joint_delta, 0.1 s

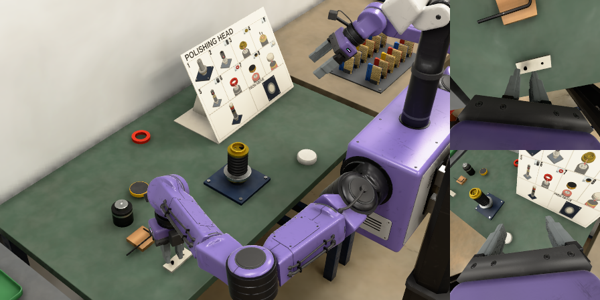R joints 108 95 91 133 83 71 -20, 452 -260 256, 54 46 -71, 64 -77 0, 82. L joints 119 88 51 113 58 97 -31, 421 423 50, 0 -1 -100, -44 -90 1, 22. Torso joints 716. Base. Camera -302 1155 1215, 47 -61 -63, -79 -62 1

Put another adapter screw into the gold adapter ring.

L496498497499501492505500 B500500500
